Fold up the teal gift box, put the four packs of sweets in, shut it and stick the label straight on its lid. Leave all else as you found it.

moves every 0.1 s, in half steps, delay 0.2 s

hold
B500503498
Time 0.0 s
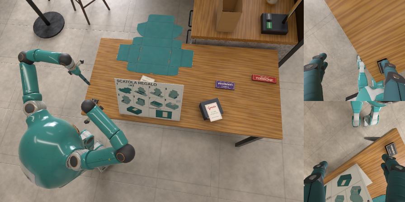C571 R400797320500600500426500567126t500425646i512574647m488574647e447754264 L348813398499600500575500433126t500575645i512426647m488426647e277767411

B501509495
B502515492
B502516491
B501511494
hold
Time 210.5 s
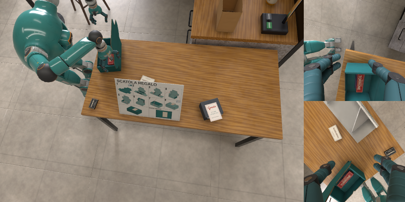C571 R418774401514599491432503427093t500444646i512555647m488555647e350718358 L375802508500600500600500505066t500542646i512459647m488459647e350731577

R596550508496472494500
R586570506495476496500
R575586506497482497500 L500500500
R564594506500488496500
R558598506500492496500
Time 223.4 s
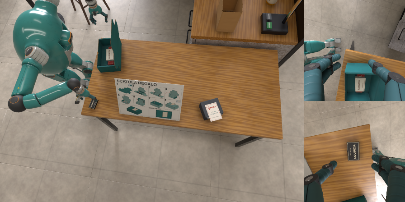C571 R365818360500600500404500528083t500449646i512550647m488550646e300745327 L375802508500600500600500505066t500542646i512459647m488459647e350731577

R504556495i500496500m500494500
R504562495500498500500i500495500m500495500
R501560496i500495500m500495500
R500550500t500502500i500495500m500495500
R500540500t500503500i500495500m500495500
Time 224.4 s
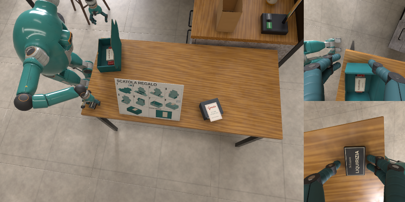C571 R366838359501600500404501527062t500458645i512538646m488537646e310742328 L375802508500600500600500505066t500542646i512459647m488459647e350731577

Rt500505500i500495500
Rt500505500i500495500m500495500
Rt500505500i500495500m500495500
Rt500501500i500495500
Ri500495500m500495500
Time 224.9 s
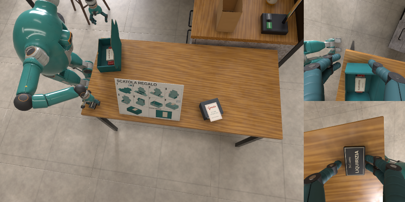C571 R366838359501600500404501527056t500460646i512533647m488534646e310742328 L375802508500600500600500505066t500542646i512459647m488459647e350731577

Ri500495500
Ri500495500m500495500
Ri500495500
Ri500495500m500495500
Ri500495500
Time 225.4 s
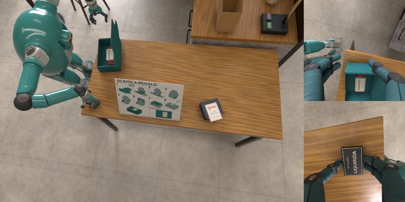C571 R366838359501600500404501527051t500460645i512527647m488529646e310742328 L375802508500600500600500505066t500542646i512459647m488459647e350731577

Ri500495500m500495500
Ri500495500m500496500
Ri500495500m500496500
Ri500495500m500495500
Rt500501500i500495500
Ri500494500m500501500
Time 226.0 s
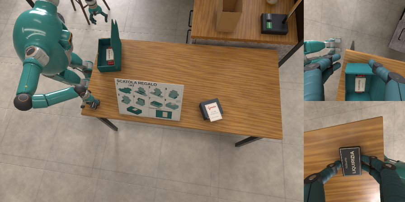C571 R366838359500600500404500527046t500460646i512523647m488523647e310742328 L375802508500600500600500505066t500542646i512459647m488459647e350731577

Rt500503500i500498500m500499500
Rt500508499i500494498m500495499
Rt500513498i500491497m500491497
R502500501t500515498i500489497m500489497
R500478504
R503448510502498501500
R505418515500496500500
R505402521500496500500
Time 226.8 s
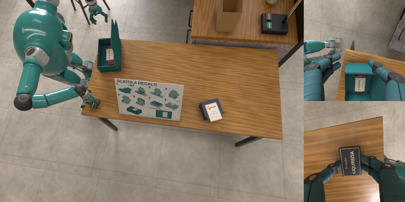C571 R366837359500600500404500527043t500462645i512522647m488522646e309742328 L375802508500600500600500505066t500542646i512459647m488459647e350731577

R506400533499496502500
R511410547499494502500
R517434571500492500500
R520458590500490500500
R521480599499490502500
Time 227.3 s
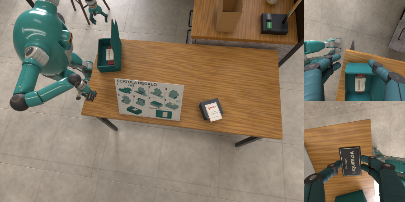C571 R368812367500600500403500523043t500462645i512522647m488522646e306741328 L375802508500600500600500505066t500542646i512459647m488459647e350731577

R522494603500490500500
R521500605500492500500
R524500604500492500500e598460556
R523500606502490501500
R523498606503490499500
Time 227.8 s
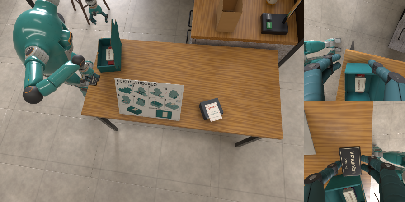C571 R374806397500600499401500513043t500462645i512522647m488522646e335730340 L375802508500600500600500505066t500542646i512459647m488459647e350731577

R524500604501490498500
R522500603500490500500e578480585
R523500606502490501500e570480590
R523498606503492499500
R524498604501492498500
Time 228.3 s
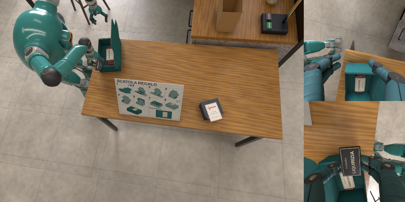C571 R379806423500600499400500505043t500462645i512522647m488522646e354725357 L375802508500600500600500505066t500542646i512459647m488459647e350731577

R522500601500490500500
R519498589500492500500
R515500566501494498500
R508500535
hold
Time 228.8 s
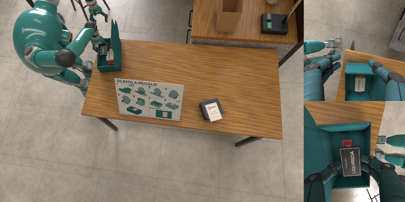C571 R385806453500600499400500496043t500462645i512522647m488522646e370724385 L375802508500600500600500505066t500542646i512459647m488459647e350731577

R500498500502500501500
hold
hold
R512518498
R522538498e510514508
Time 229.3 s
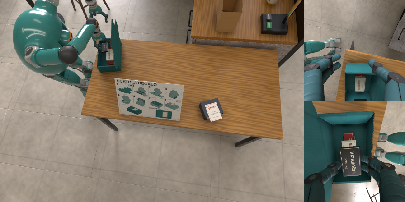C571 R386805456500600500400500495043t500462645i512522647m488522646e370724386 L375802508500600500600500505066t500542646i512459647m488459647e350731577

R524560499e516526515
R517572500
R508566501
R503554499
R500538500
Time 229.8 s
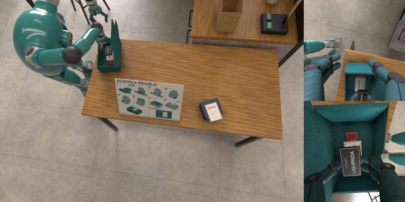C571 R390819455500600500400500495043t500462645i512522647m488522646e374732390 L375802508500600500600500505066t500542646i512459647m488459647e350731577

R500524500
R498512499
hold
R500500500
hold
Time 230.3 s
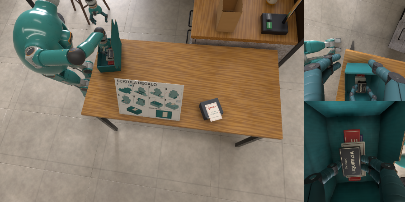C571 R390827455500600500400500495043t500462645i512522647m488522646e376735390 L375802508500600500600500505066t500542646i512459647m488459647e350731577

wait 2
Rt500507499i500495499m500495499
Rt500501500i500499500m500499500
Rt500498500i500501500m500501500
Rt500497500i500503500m500503500
Rt500497500i500504500m500504500
Rt500495500i500510500m500510500
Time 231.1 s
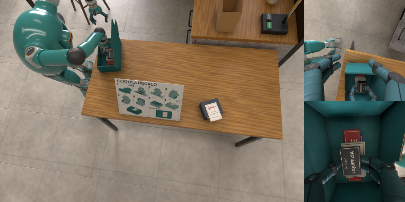C571 R390827455500600500400500495046t500460645i512523647m488523647e376735390 L375802508500600500600500505066t500542646i512459647m488459647e350731577

Rt500498500i500512500m500512500
Rt500501500
Rt500504500
Rt500506500
Rt500504500
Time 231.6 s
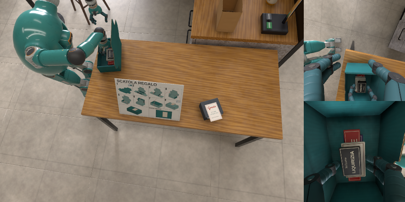C571 R390827455500600500400500495061t500458645i512536647m488536647e376735390 L375802508500600500600500505066t500542646i512459647m488459647e350731577

hold
R500490500500502500500
R500470500
R499448497
R497432490
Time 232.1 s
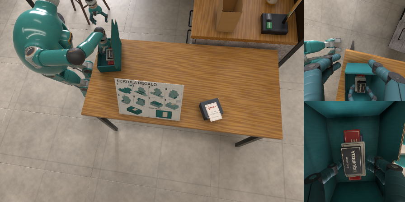C571 R390825455500600500400500496058t500461645i512536647m488537647e375735390 L375802508500600500600500505066t500542646i512459647m488459647e350731577

R494428476
R489434461
R486446454
R486460458
R492476471e479482472
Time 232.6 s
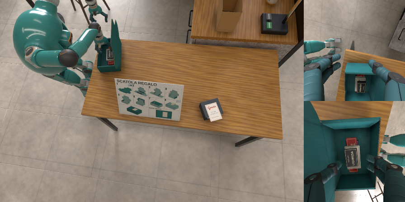C571 R389808449500600500400500496058t500461645i512536647m488537647e370726382 L375802508500600500600500505066t500542646i512459647m488459647e350731577

R496488488
hold
hold
hold
R477500499
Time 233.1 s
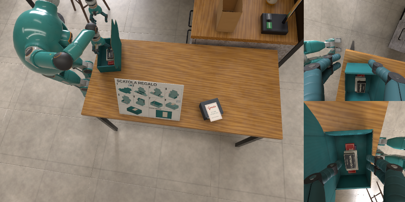C571 R387803444500600500400500496058t500461645i512536647m488537647e365723376 L375802508500600500600500505066t500542646i512459647m488459647e350731577

R453500499
R445500498
R447500498
R466500499
hold
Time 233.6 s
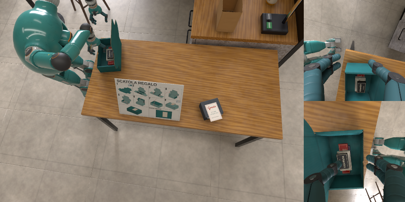C571 R377803444500600500400500496058t500461645i512536647m488537647e364721374 L375802508500600500600500505066t500542646i512459647m488459647e350731577

hold
hold
B498498501
B494493504
B487485508
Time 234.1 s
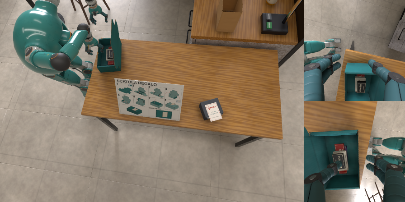C571 R375803444500600500400500496058t500461645i512536647m488537647e363720374 L375802508500600500600500505066t500542646i512459647m488459647e350731577

B481478512
B476472515
B474469517
B474468517
B476470516
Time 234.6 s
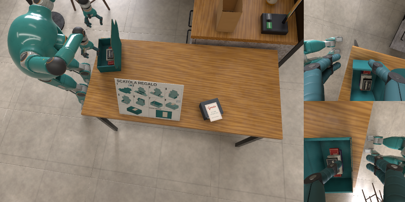C571 R365803435500600500400500491058t500461645i512536647m488537647e357720365 L362802500500600500600500510066t500542646i512459647m488459647e334731567

B479474514
B483480511
B489488507
hold
hold
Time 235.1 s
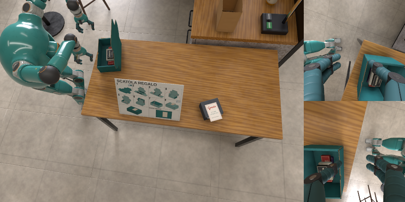C571 R357803426500600500401500486058t500461645i512536647m488537647e353720356 L351802490500600500599500514066t500542646i512459647m488459647e321731558

hold
hold
hold
hold
hold
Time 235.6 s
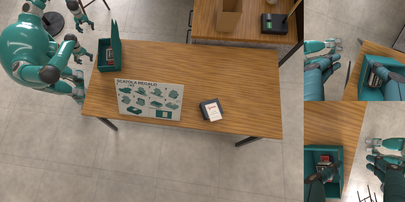C571 R357803426500600500401500486058t500461645i512536647m488537647e352720356 L351802490500600500599500515066t500542646i512459647m488459647e320731557

R504498500t500501500i500499500m500499500 L506498502t500499500i500501500m500501500
R518486492501502498500t500509500i500495500m500491500 L525488501501502498500t500491500i500509500m500509500
R538474485500502496500t500511500m500489500 L549476500500502496500t500488500i500512500m500512500
R557462480500504494500t500505500i500494500m500495500 L573464501500504494500t500488499i500512500m500512500
R570454476501504492500t500505500i500494500m500496500 L589458503501506492500t500497499i500502500m500502500
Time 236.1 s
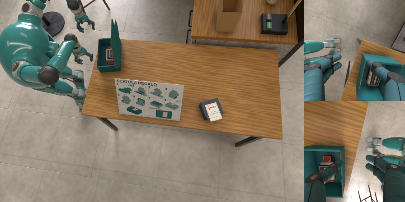C571 R359801425501600501401501487050t500466646i512534647m488533647e352720355 L354800491501600500599499514057t500538646i512464647m488463647e320731556

R575450474500504489500t500501500i500498500m500499500 L595456505502506490500t500493498i500506499m500506499
R575448474500504489500t500505499i500497499m500496499 L595454503502504490500t500499500i500501500m500502500e523488468
R574448476500504489500t500501500m500499500 L597452504502504490500t500494499i500505499m500505499e527486463
R578452477499504491500t500504499i500496499m500497499 L597454504502506490500t500499501i500502500m500502500e527492463
R581456485501504492500t500499500i500498500m500500501 L595454503500506489500t500497500i500503500m500503500e529492460
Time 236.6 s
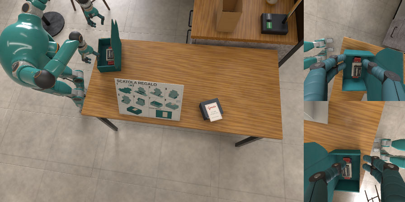C571 R379788418509600501401509491037t500473645i512528647m488526646e348719349 L379789492508600501599492509038t500528645i512472646m488473646e326730550

R584462494500504494500t500499500 L593458504499504491500t500501501i500499501m500499501
R588466505500504494500m500501500 L580460504501504492500i500500501m500499500
R587474515500502494500e520500547 L561470503501504492500
R573482516 L533484502
R557486514500502496500 L510496502
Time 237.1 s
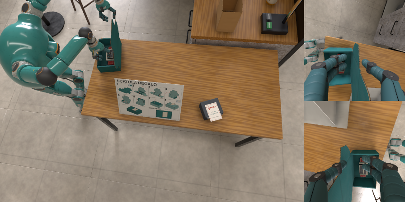C571 R402777416515599501401515495036t500473645i512526646m488526647e350719353 L403777493516599500599484504036t500527646i512474647m488474647e334728538

R531492508
hold
R500500500
hold
R500502500t500503500i500496500m500496500 L499502502t500495500i500505500m500503501
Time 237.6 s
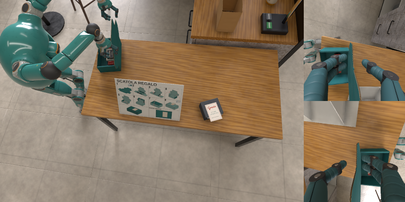C571 R412774419517599501402517495036t500473645i512526646m488526646e354720362 L406776493517599500598483504036t500527646i512474647m488474646e336728536

R502512501t500504500 L501514503i500506500m500504501
R503526499499500502500t500504500i500496500m500496500 L503526503t500495500i500506500m500505500
R503540499t500504500i500496500m500496500 L503538503501498503500t500495500i500506500m500506500
R502544501t500504500i500496500m500496500 L503544503t500495500i500506500m500506500
R502544501t500504500i500496500m500496500 L502544501t500495500i500506500m500506500
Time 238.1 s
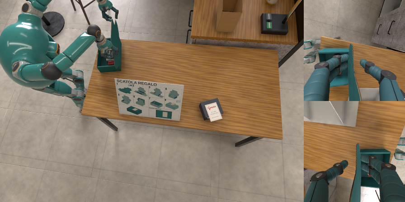C571 R412778419517599501402517495028t500477645i512522646m488522646e354721362 L406780494517599501598483504025t500521646i512480647m488478647e336729536

R500540500t500504500i500496500m500496500 L502540501t500495500i500506500m500506500
R500532500t500504500i500496500m500496500 L499532502t500495500i500506500m500506500
R501524498t500504500i500496500m500496500 L499526502t500495500i500506500m500506500
R500514500t500504500i500496500m500496500 L500512500t500495500i500506500m500506500
Rt500504500i500496500m500496500 Lt500495500i500506500m500506500
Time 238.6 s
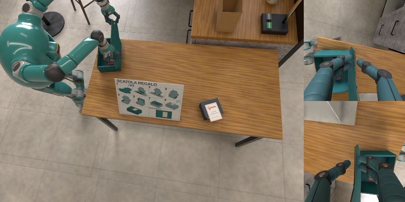C571 R413789419517599500401517495016t500483645i512516646m488517646e356725361 L406790494516599501599484505009t500514646i512489647m488487647e337734538

Rt500504500i500496500m500496500 Lt500495500i500505499m500506499
Rt500504500i500496500m500495500 Lt500495498i500505497m500504498
Rt500504500i500495500m500495500 Lt500486492i500513493m500510494
R500500500501502503500t500504500i500495500m500495500 L500502500499498502500t500477486i500519490m500516491
R498500499502512501500t500504501i500495500m500501500 L498500499497486501500t500475485i500521489m500518491
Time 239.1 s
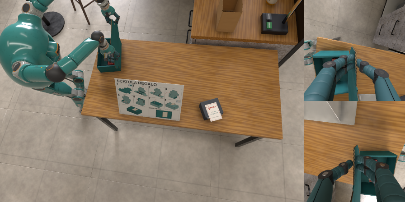C571 R413790419517599500401517495003t500490645i512510647m488510647e357726361 L406791494516599501599484505000t500509646i512493647m488493646e337735538

R494502500504526500500t500503499i500497499m500496499 L494500498494472500500
R491502501506540500500t500512493i500490495m500488495 L490502498492460499500
R489504500507550498500t500521487i500484491m500481491e493486502 L490502498492452499500
R488502502507554498500t500524485i500483491m500479489 L489502496492448499500
R488500504509554499500m500479489 L487502495492446499500
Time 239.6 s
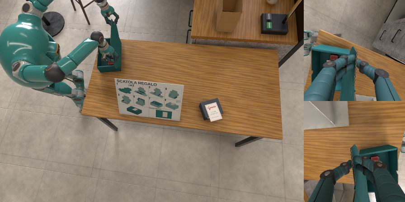C571 R411790419516599501404516524000t500492645i512505645m488509647e356724360 L405792494516599500593485533000t500509645i512495646m488493646e337734539

R485500505509554499500 L488502493491446501500i500517491m500519490
R484500507509554499500i500485493m500478489 L488502493491446501500
R487500510509554499500 L487502490492444499500
R487500512509554499500 L487502489492444499500m500521489e494484498
R488500515509554499500 L490502487489446500500
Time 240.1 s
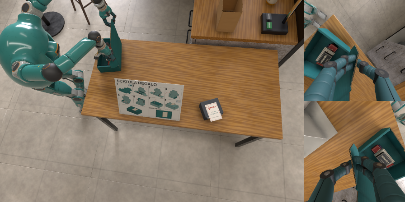C571 R407790420516599501428511568000t500492644i512505645m488509647e354722360 L401792492516599501565489575000t500508645i512496646m488491646e335732540

R490500515509554499500 L493502486489446500500
R491500518509554499500 L493500484490446498500
R491500518509554499500e496486516 L495500481492444499500i500515493m500522489
R493500519509554499500e495482519 L495500479492444499500
R495498519507554498500 L497498480490446498500
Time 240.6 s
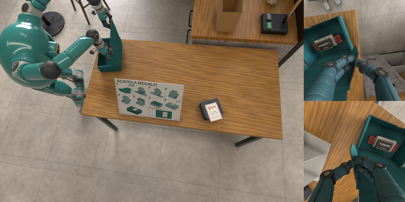C571 R404790423516599501465505594000t500492644i512505645m488508647e354720362 L398792489516599501526495597000t500508645i512496646m488491647e335730539

R499496523507554498500 L502498477490446498500
R501502524509552499500 L502502477490448498500i500517491
R502500522507544498500 L502500477492456499500
R502498518505536498500 L503498482494466500500
R500498511503520497500 L503498488496480499500
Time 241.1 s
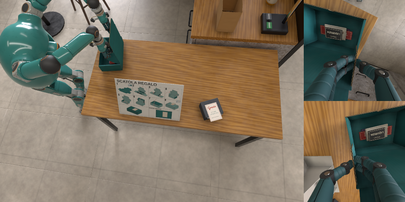C571 R403790429515599501513497599000t500492644i512505646m488508646e353716368 L398792483516599501476503597000t500508645i512495646m488493646e336728535

Lm500518490
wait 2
Rt500512494i500492496m500490495 Lt500487494i500510496m500509496
Rt500501500i500499500m500499500 L500498500t500501500i500501500m500501500
Rt500499500i500501500m500501500 Lt500502500i500499500m500499500
Rt500498500i500503500m500503500 Lt500502500i500497500m500497500
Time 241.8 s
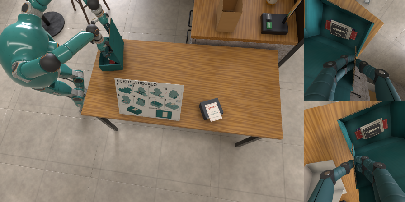C571 R403790431516599501526495596000t500492644i512506646m488507646e353716370 L399792481516599500464505593000t500508645i512494647m488494646e337728533

Rt500498499i500504500m500504500 Lt500502499i500496499m500496499
Rt500493499i500510500m500509500 Lt500506499i500489500m500492500
Rt500483499i500517500m500516500 Lt500516499i500482500m500484500
Rt500482499 Lt500518499i500483500m500484501
Rt500486499i500510501 Lt500516499
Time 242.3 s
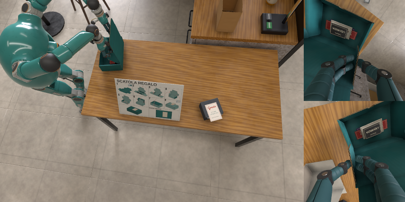C571 R403790431516599501526495597009t500485645i512511646m488512647e353716370 L399792481516599501465505593009t500516646i512490646m488489646e337728534

Rt500492500m500505500 Lt500510499
R502490494499488497500t500496500i500500501m500499500 L500490506503512497500
R501472486495466491500t500507500i500495499m500494499 L499472514507534492500t500501500
R497454480491452490500t500517497i500489497m500488497 L495454519510548491500t500498500
R492442482489450496500t500524494i500485495m500484495 L490442520511552494500t500495501
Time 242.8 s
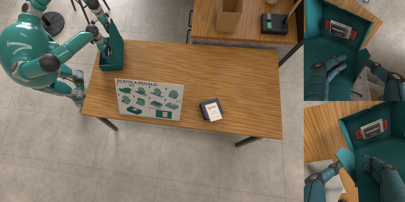C571 R404789430518598501518495598043t500465645i512525647m488525647e352715368 L399790482518598501472504596047t500538644i512473646m488474647e336727535

R487436484487446499500t500501501i500506501m500506501 L492448527510554497500t500492501e476484523
R484438487487442499500 L498466542507560498500t500493501e473496535
R482442491486438499500 L504482555504568500500e475510542
R483444495486436499500 L503488557504570500500
R490444505486434499500 L505488553503570499500
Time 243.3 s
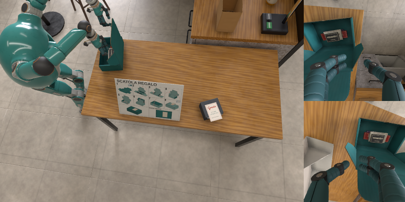C571 R401774426523597501473505596027t500477644i512521646m488521646e348711363 L397778489522597499518497598040t500530645i512473646m488473647e330724541

R499448513484436498500 L505492547503570499500
R511458528484436498500 L509500538503568499500
R521464540483436500500e508494546 L511508528503568499500
R529470552483436500500 L514516519503570499500
R534472561484436498500 L516520508503570499500
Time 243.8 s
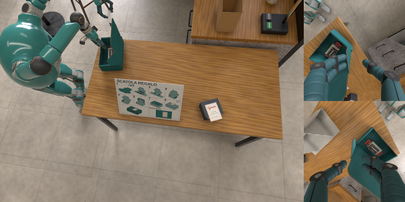C571 R400759429525597501420520557035t500474645i512526647m488526647e348709367 L399777502517598486578495563038t500528646i512473646m488473647e326730550

R537484569486436499500 L517526500502570501500
R540494578485438500500 L519528497500570500500
R532502566487452499500 L517530494500570500500
R515502534 L519530495500568500500
L518528492502568501500
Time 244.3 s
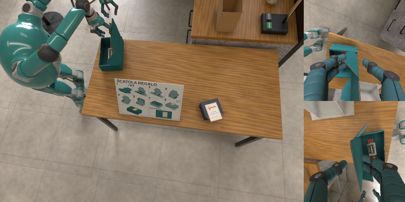C571 R410754447525597501403525501035t500473645i512526647m488526647e352713389 L403783504505598479600495502038t500528646i512473646m488473647e333738546

R499498497501500498500 L517528490502570501500
R501500498 L513524494500554500500
L507512498500526500500
hold
hold
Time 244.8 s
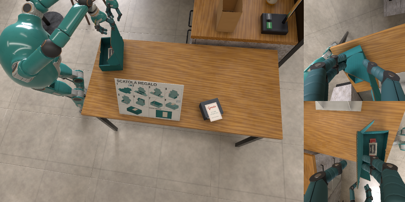C571 R411754449526597501404526495035t500473645i512526647m488526647e352714390 L407790502493598479587496450038t500528646i512473646m488473647e341743537

L500500500
hold
hold
R502500501 L502500501
L502500501
